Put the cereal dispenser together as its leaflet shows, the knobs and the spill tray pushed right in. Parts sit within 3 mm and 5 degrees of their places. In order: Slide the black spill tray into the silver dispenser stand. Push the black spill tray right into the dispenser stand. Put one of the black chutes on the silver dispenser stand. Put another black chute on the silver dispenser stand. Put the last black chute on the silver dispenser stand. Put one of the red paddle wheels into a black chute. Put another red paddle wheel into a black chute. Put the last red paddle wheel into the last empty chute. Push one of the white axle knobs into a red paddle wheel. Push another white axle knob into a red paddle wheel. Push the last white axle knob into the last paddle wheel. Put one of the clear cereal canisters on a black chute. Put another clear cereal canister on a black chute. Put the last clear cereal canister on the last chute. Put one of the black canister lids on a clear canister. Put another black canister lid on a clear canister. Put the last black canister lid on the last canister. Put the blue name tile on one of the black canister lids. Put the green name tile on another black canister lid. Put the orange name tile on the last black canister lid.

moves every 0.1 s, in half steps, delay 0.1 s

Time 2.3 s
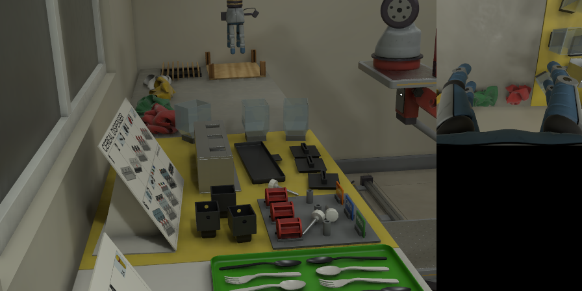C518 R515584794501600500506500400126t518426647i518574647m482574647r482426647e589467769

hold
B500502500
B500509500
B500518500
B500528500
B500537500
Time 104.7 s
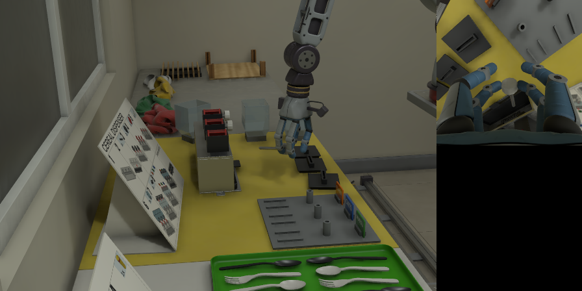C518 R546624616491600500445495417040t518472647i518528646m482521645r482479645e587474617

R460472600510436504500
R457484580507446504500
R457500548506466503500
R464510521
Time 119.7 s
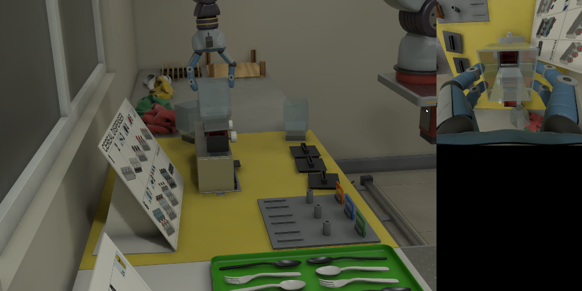C518 R493582636506600495400505494081t518451647i518548647m482548647r482451647e574488666

R493518510
R500514500
R504508496
R508504494
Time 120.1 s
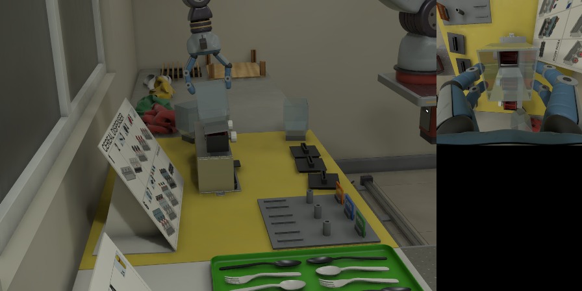C518 R491585638511599491401510493081t518451647i518548647m482548647r482451647e571493667

R510502493501500501500
R512502490504500507500
R514504488507500510500
R517504488509500511500
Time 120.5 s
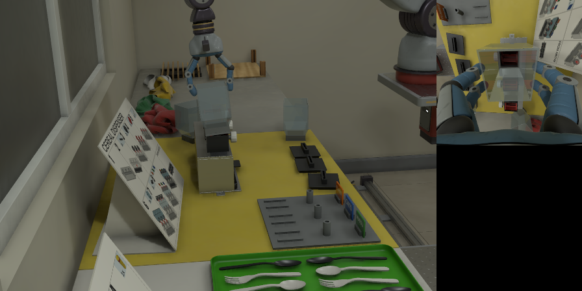C518 R493586636509599493401508494081t518451647i518548647m482548647r482451647e573491666

R512506490509500511500
R510504493506500508500
R503504500504500504500
R499502501
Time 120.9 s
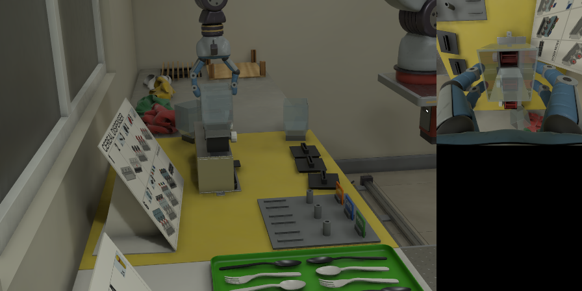C518 R495587635501600498400501494081t518451647i518548647m482548647r482451647e577486664

hold
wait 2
R500500500t500506500i500491500m500491500r500510500
Rt500501500i500500501m500500501r500500501
Rt500499500i500501500m500501500r500499500
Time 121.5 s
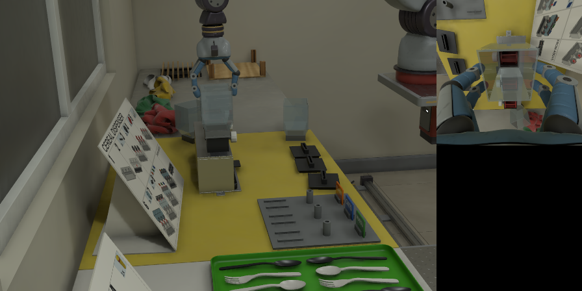C518 R495587635500600499400500494081t518451647i518548647m482548647r482451647e577486664

Rt500499500
Rt500499500i500500499m500500499r500499500
Rt500499500i500501500m500501500r500499500
Rt500495500i500505500m500505500r500495500
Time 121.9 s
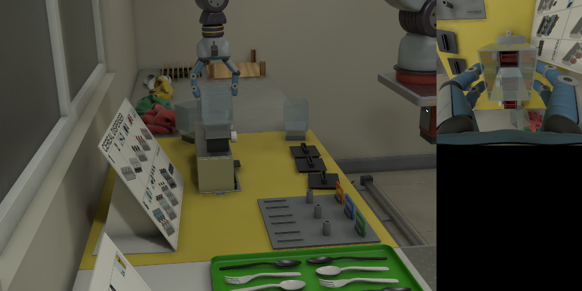C518 R495587635500600499400500494085t518449647i518550647m482550647r482449647e577486664

Rt500495500i500506500m500506500r500495500
hold
Rr500499500
hold
hold
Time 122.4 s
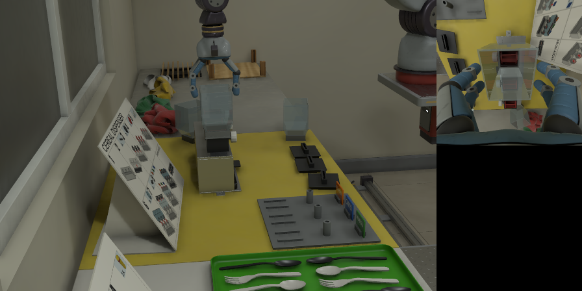C518 R495587635500600499400500494096t518444647i518555647m482555647r482444647e577486664

R500488500
R500464503
R496442518500504500500
R490432548500512500500
R481454584500522500500
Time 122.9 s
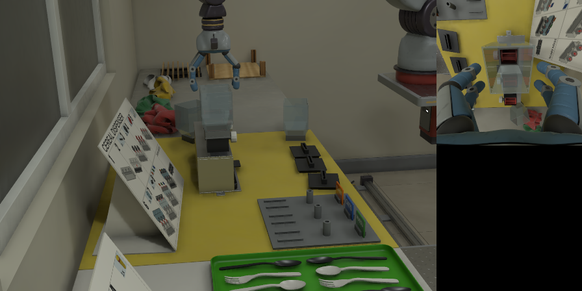C518 R495581636500600499400500494096t518444647i518556647m482555647r482444647e578484665

R476492610500530500500
R473528624501534499500
R472540628500534500500
R472542628500534500500
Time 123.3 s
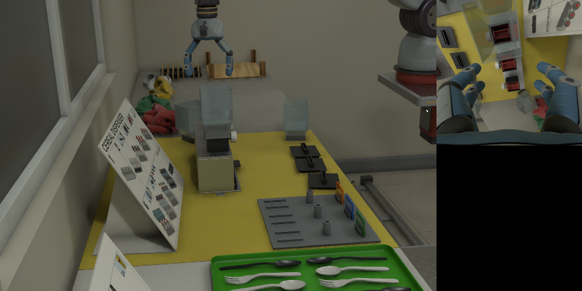C518 R491577656500600499401500513096t518444647i518556647m482556647r482444647e577481675

R473540629500534500500
R472540628501532501500
R473540627501532501500
R473540627501534499500
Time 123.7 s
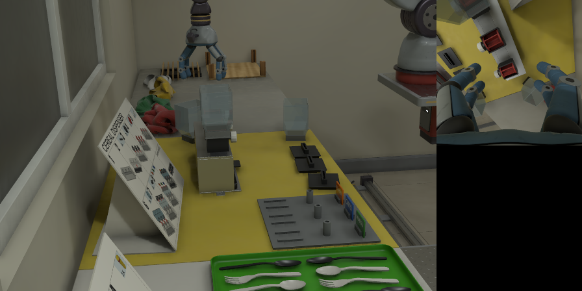C518 R485586682500600499407500536096t518444647i518556647m482556647r482444647e572486687

R472540628501534499500
R472540628501534501500
R473540627501534501500
R473540627501534501500
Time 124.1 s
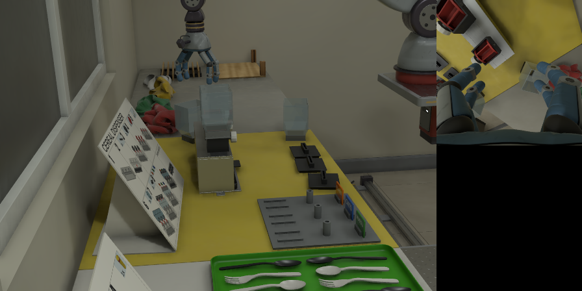C518 R480594708501600499418501557096t518444647i518556647m482556647r482444647e567495700

R473544627500532500500
R476552612501530501500
R481568590501524501500
R489572555501514501500
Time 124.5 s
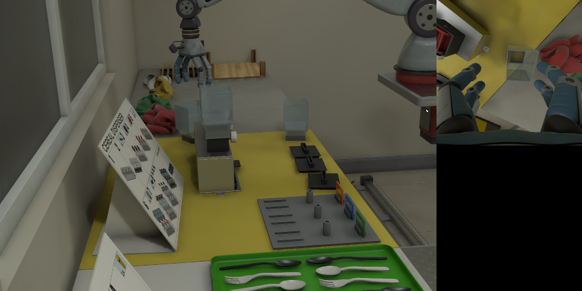C518 R476601730500600499431501572096t518444647i518556647m482556647r482444647e562508713

R494560527500506500500
R497538506
hold
R500504500
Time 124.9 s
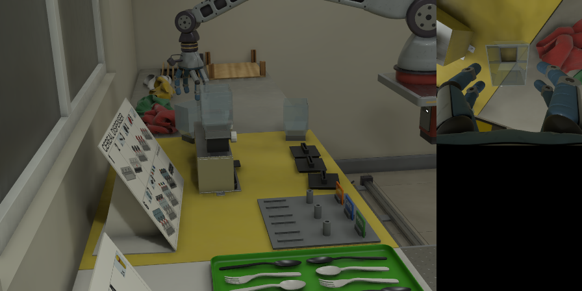C518 R473615740500600500438501579096t518444647i518556647m482556647r482444647e559519718

hold
hold
R501514496
R501528496501502501500
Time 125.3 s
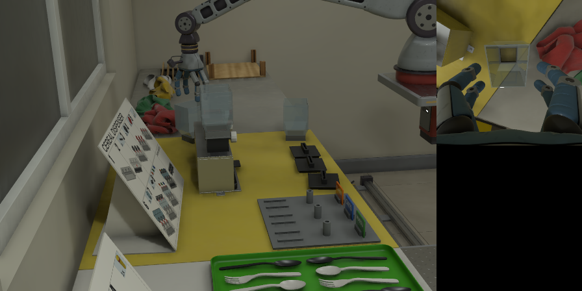C518 R473615740500600500438500578096t518444647i518556647m482556647r482444647e559520718

R501542496
R501540499
R500536500
R500524500
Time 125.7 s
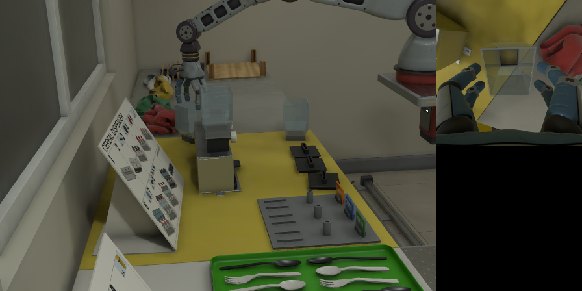C518 R474622739500600500439500579096t518444647i518556647m482556647r482444647e558522718

R500514500
hold
hold
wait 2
Rt500503500i500498500m500498500
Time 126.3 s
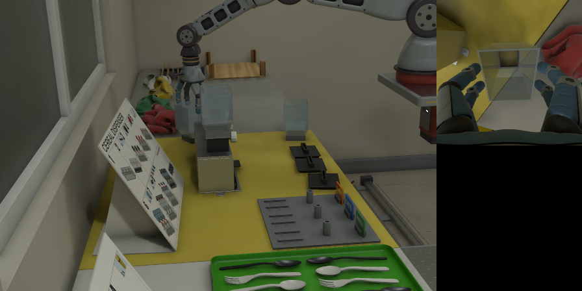C518 R474626739500600500439499579096t518444647i518556647m482556647r482444647e558524718

Rt500507500i500495500m500495500r500504500
Rt500506500i500495500
Ri500495500m500495500
Ri500495500m500495500r500504500
Ri500495500m500495500r500504500
Rt500497500i500499500m500499500r500504500
Rt500499500i500498500m500498500r500501500
